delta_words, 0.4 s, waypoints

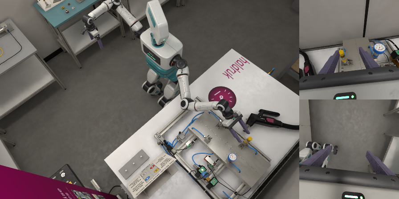R -537 1477 1275, 0 100 0, -67 0 74, 128. L 522 1432 417, 56 56 -62, -74 0 -67, 72. Base. Camera 1740, -5 90 44, 100 6 0

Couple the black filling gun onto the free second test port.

R right 1 L right 100 up 1 away 32 tipaway 4 ccw 5 tipleft 6 close 34 B500500500
